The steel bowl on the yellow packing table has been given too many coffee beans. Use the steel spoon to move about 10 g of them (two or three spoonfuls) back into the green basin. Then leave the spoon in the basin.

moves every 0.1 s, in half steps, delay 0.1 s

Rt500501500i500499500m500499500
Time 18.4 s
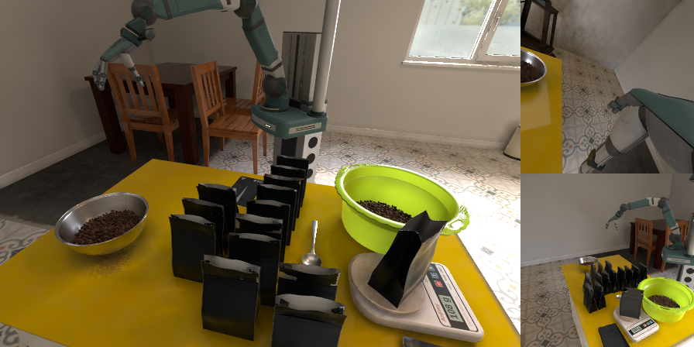C530 R388543460500600499414500449096t515488623i521606624m504606625e485479524

R512502494502496501500t500512501i500488501m500488500
R528506482504490500500t500512501i500486501
R554510466506480501500t500514501i500487500m500488500
R579512451511472501500t500512500i500488500m500488500
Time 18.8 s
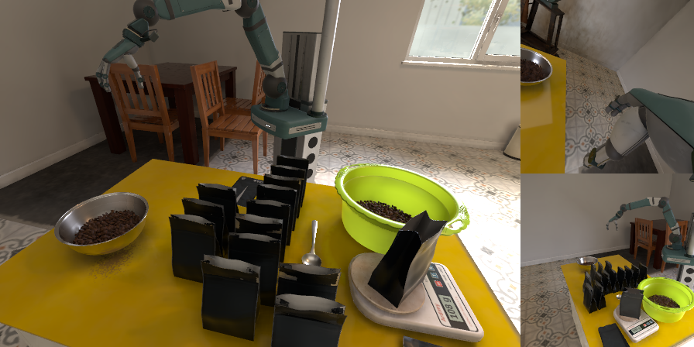C530 R393544456500600502418501442077t515501624i521591625m504594625e488478524

R593514444513466502500t500512500i500488500m500488500
R599518441513464502500t500512500i500488500m500488500
R598518438513464502500t500511500i500488500m500488500
R598516438513462502500t500510500i500488500m500488500
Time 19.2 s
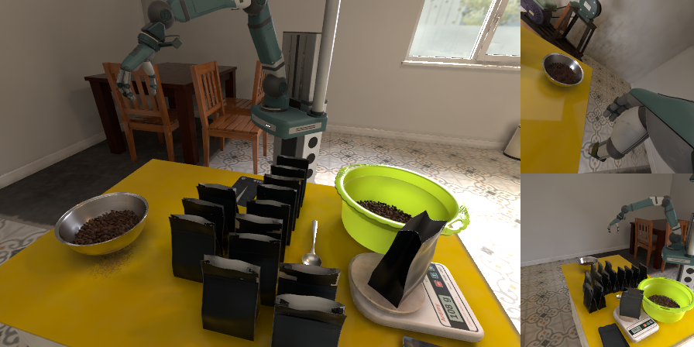C530 R416548444496599512439507421044t515517625i521574625m504577625e495476523

R597516440510462502500t500509500i500495500m500488500
R599516441510464502500t500509500i500495500m500495500
R597516440510462502500t500503500i500497500m500496500
R596516442510462502500i500499500m500499500
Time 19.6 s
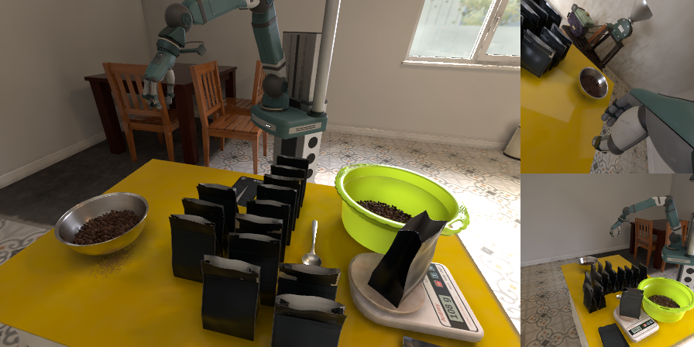C530 R433551433490598517460512409028t515525625i521568625m504569626e500476520

R595518444510462502500t500505499i500496499m500496499
R595516444510462502500t500501500i500499500m500499500
R595516444509462504500t500507498i500495499m500498499
R597516444509462504500t500499500i500501500m500501500
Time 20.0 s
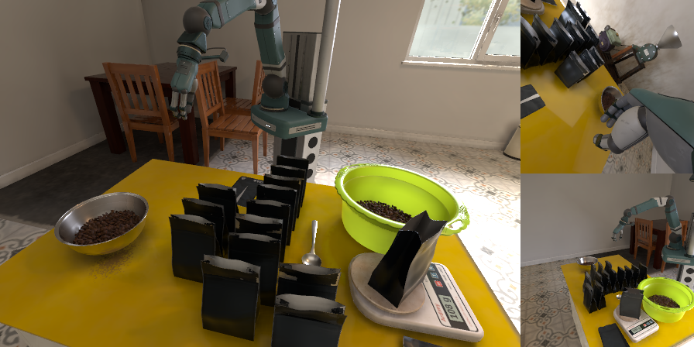C530 R452554422482596520486518403023t515528624i521565625m504566625e503476516

R597516444509464504500t500499500
R597516444507464503500
R597516444506462505500
R599518445508462506500
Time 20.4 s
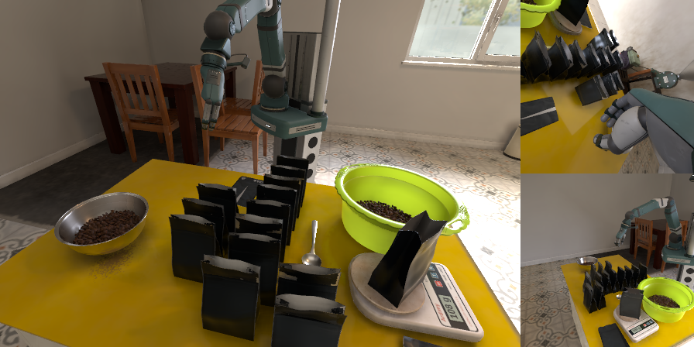C530 R472558411472594520513524404025t515527624i521567625m504567625e507479509

R597518444508462506500
R599518445506462505500
R601516446506462505500
R602516444506462505500
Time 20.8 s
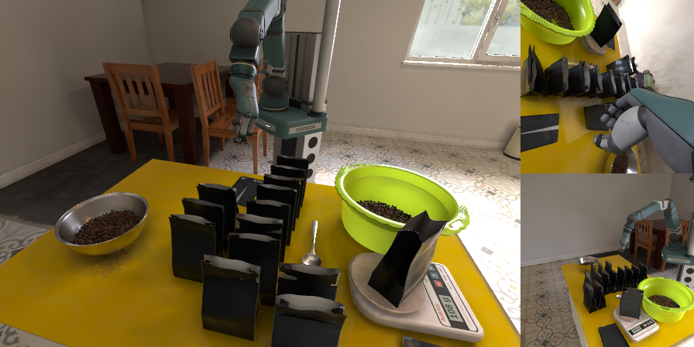C530 R494562398462591515541531414025t515527624i521567625m504567625e511483499

R600518443506464505500
R602518444506464505500
R604518445506462507500
R604518445506462507500
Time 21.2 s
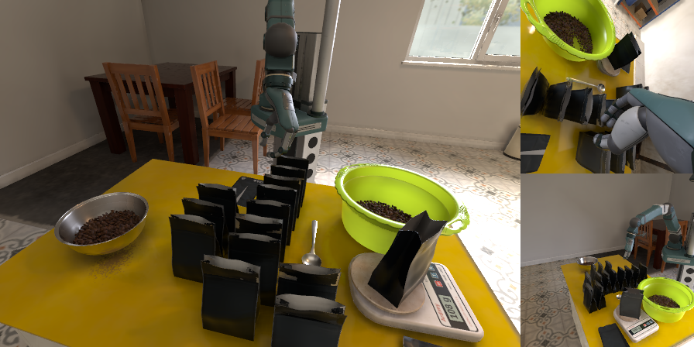C530 R512565387455589509559537428025t515527624i521567625m504567625e518491488

R600518443506464507500
R597518444506466507500
R583516455505472504500
R564512468503480504500
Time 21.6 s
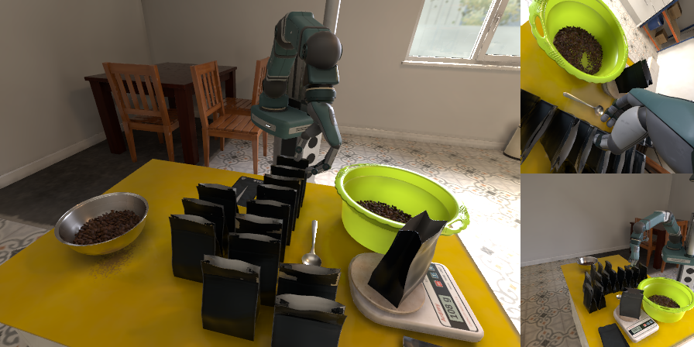C530 R532569375450586502572543446025t515527624i521567625m504567625e526506475

R537506482499488502500
R515502492
hold
R500500500500500500500
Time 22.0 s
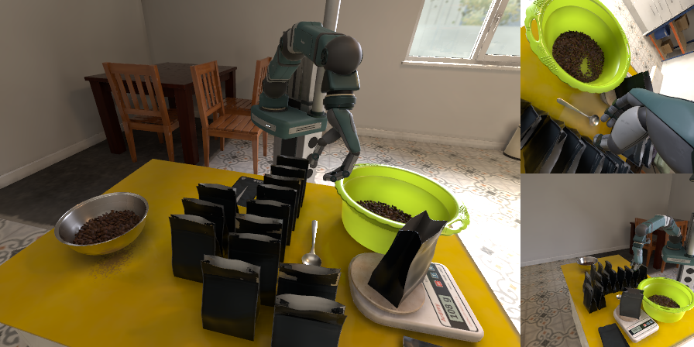C530 R537569373449586499575544450025t515527624i521567625m504567625e529510473

hold
hold
R499506497
R501520494502500501500
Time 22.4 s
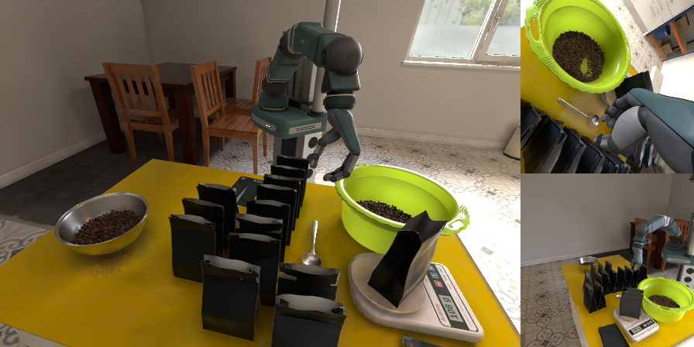C530 R537570373449586499575544450025t515527624i521567625m504567625e529511472

R504544486
R507564481503500499500
R508578479503500499500
R508586479504500500500
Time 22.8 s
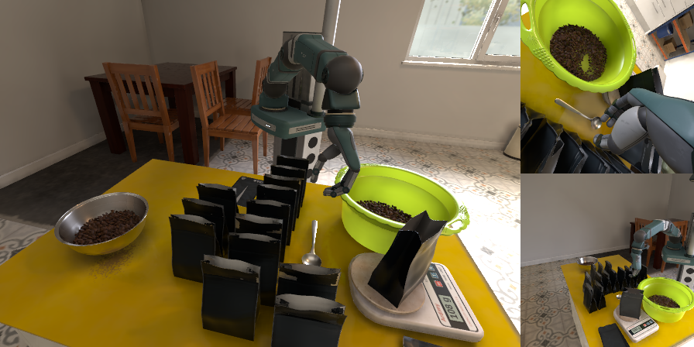C530 R538582369449586501575545451025t515527624i521567625m504567625e530520468

R506584483
R503576488
R500568496
R501568498
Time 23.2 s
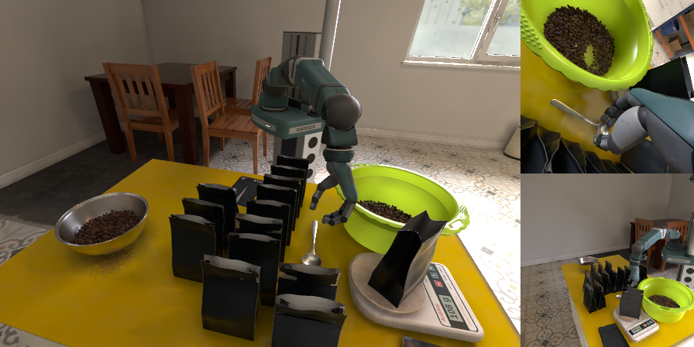C530 R539601367449586502575546452025t515527624i521567625m504567625e530531464

R501564498
R502558501
R500540500
R500522500
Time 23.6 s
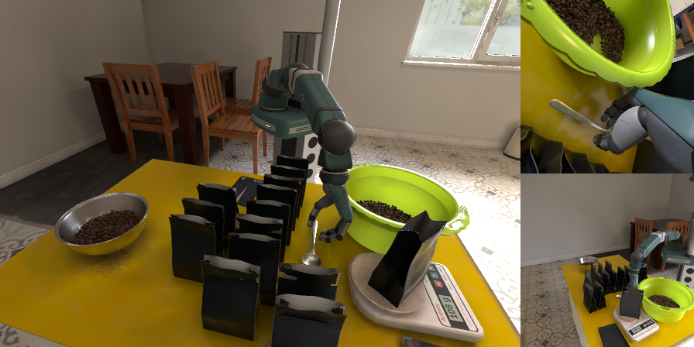C530 R539611366449586502575546452025t515527624i521567625m504567625e531535462

R500508500
hold
hold
hold
R499502502
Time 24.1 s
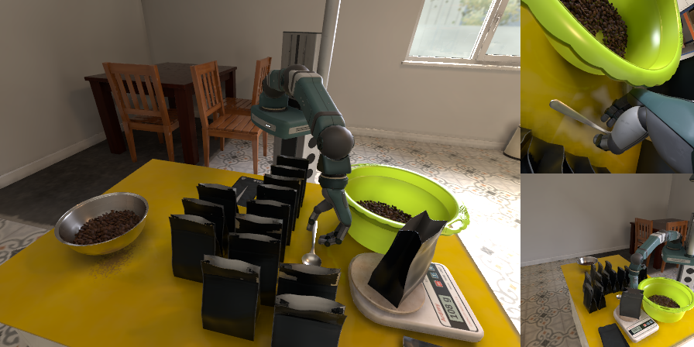C530 R539612366449586502575546452025t515527624i521567625m504567625e531536462

R497506501
R496508500500502500500
R496510500
R496510500
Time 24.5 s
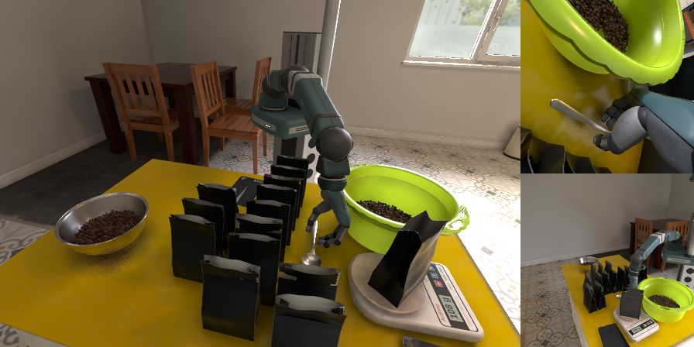C530 R539614366449586502574546451025t515527624i521567625m504567625e530536462

R497510501
R497510501
R499512502
R500510500
